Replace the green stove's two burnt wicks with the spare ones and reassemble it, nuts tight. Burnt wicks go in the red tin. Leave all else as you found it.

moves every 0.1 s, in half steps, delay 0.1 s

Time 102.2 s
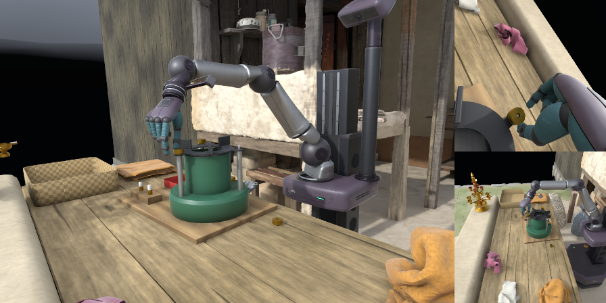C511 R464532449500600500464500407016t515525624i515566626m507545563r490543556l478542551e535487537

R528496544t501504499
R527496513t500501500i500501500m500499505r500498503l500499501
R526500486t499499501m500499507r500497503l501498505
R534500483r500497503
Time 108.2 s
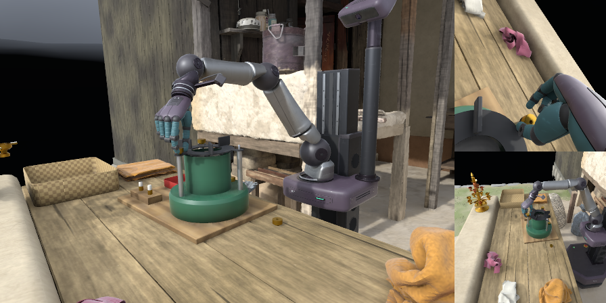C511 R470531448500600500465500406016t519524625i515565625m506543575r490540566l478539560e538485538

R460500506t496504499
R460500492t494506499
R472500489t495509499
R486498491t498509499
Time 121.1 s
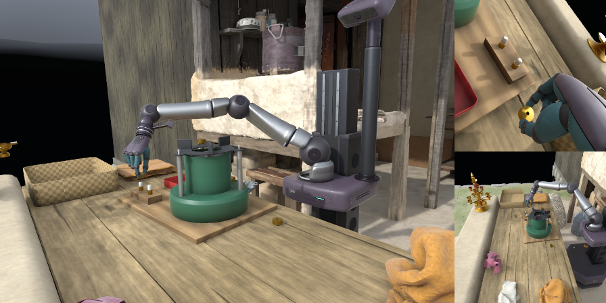C511 R421570526500600500465500406010t515529624i516564626m507545563r490542556l478542551e514515570

R498544508
R501536503
R503524499
hold
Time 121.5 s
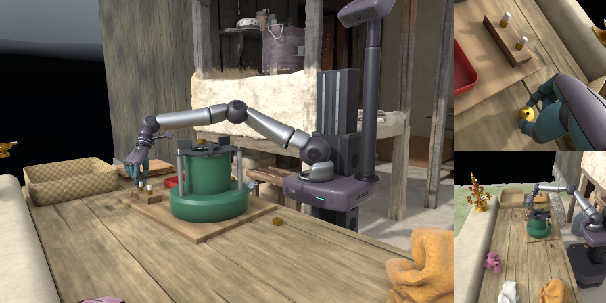C511 R420579528500600500464500407010t515529624i516564626m507545563r490542556l478542551e513518572

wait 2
Rt501505499i501494499
R503498499t501500500i500499500
Rt500498500i500502500
R503494499t500496500i500504500
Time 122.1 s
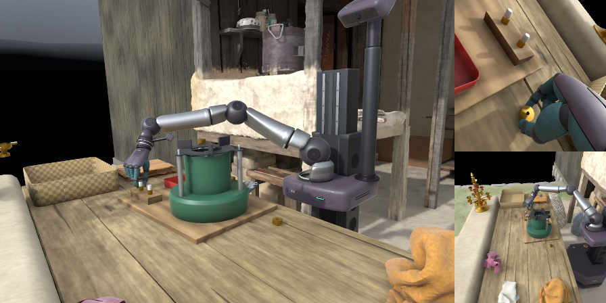C511 R420579528500600500464500407012t515528624i516565626m507545563r490542556l478542551e513518572

R503478499t500494500i500507500m500499503r500499502l500499501
R506454496500504500500m500500506r500499506l500499504
R522432486500516500500t500498500i500503499m500499507r500499505l500499503
R542418476500528500500m499500506l501499505
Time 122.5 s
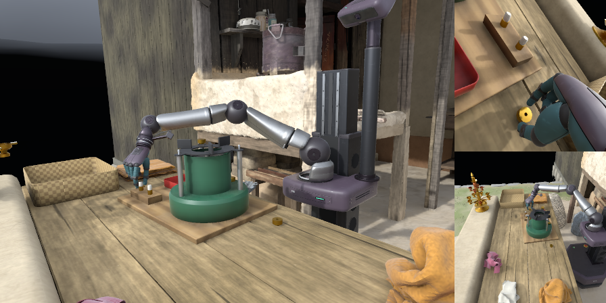C511 R420575528500600500463500407020t515522624i516572626m507544568r490541560l478541554e515514571

R560416466500538500500i499500500m499500505r500500502
R568420463502544501500r500500502l501499504
R570426460500548500500m500500502r500500502
R570430458499548502500i500499500r500500502
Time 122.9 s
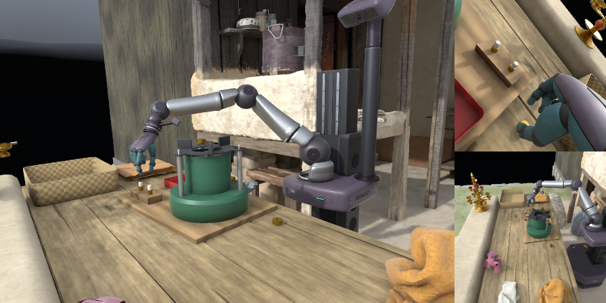C511 R430561522500600500442500418020t515523624i515572626m506544573r490541563l479539558e530495569

R570432458499548502500r500500502l500500501
R570434458500548500500r500500502
R570434460500548500500
R570436460500548500500
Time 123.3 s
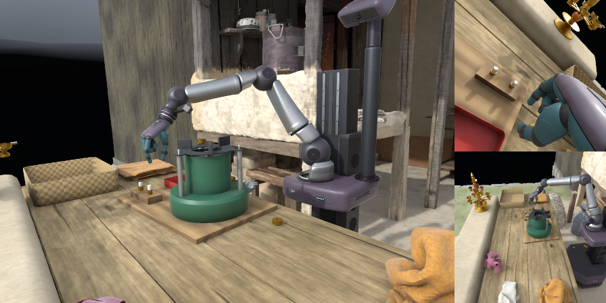C511 R442549515500600500421500439020t515523624i515572626m506543574r490540565l479539559e547480560

R570438460500546500500
R570440460500546500500
R570442460500548500500
R570442460500548500500
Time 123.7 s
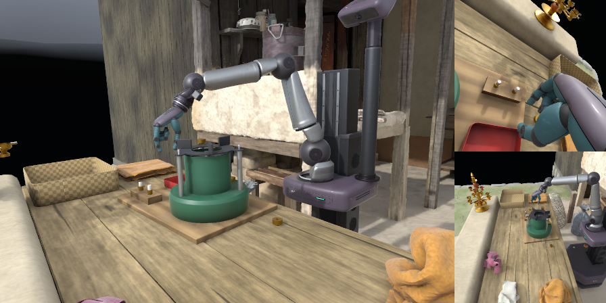C511 R454539507500600500407500464020t515523624i515572626m506543574r490540566l479539560e562473550

R570446460500548500500
R570448460500548500500
R570452460500548500500
R570456460500548500500
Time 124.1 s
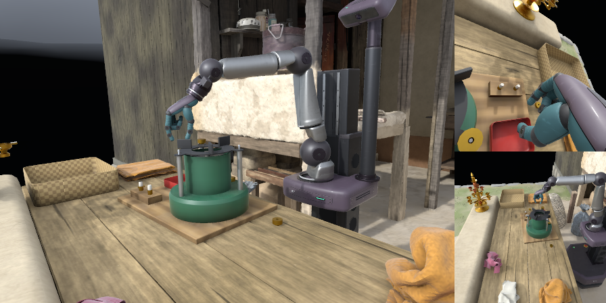C511 R466529499500600500400500492020t515523624i515572626m506543574r490540566l479539560e573471545

R568464459500548500500
R565476460500548500500
R555496468500540500500
R542514476500530500500
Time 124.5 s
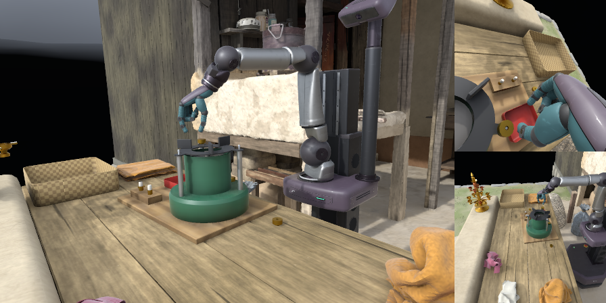C511 R478524492500600500402500521020t515523624i515572626m506543574r490540566l479539560e576470543

R526518488498518499500
hold
R504502502500502500500
hold
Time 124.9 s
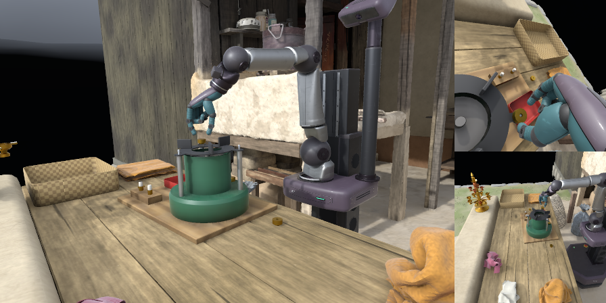C511 R482526490500600500405500531020t515523624i515572626m506543574r490540566l479539560e576470543

hold
R500510500
R498522499
R500532500
R500532500
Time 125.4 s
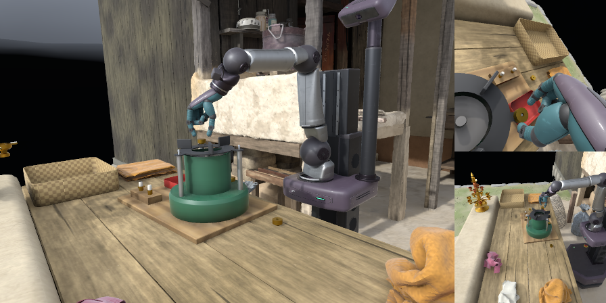C511 R482528489500600500405500531020t515523624i515572626m506543574r490540566l479539560e575470542

R502520501
R501510503
hold
hold
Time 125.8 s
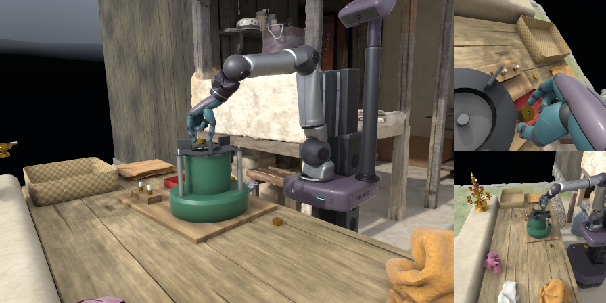C511 R482532489500600500405500531020t515523624i515572626m506543574r490540566l479539560e575471542

hold
Rt500504500i500494500
R499500502
Rt500504500i500494500
Rt500503501i500494500
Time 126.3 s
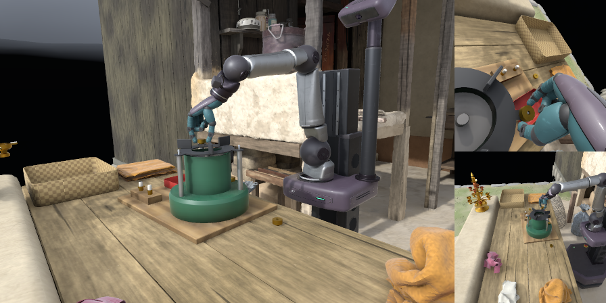C511 R482532489500600500405500531014t515526624i515567626m506543574r490540566l479539560e575471542

Rt500503501i500494500
Rt500504500i500499499
Rt500504499i501494499
Rt501510497i502488497m500500498r500500499l500500498
Rt501515495i503481494m500500497r500500497
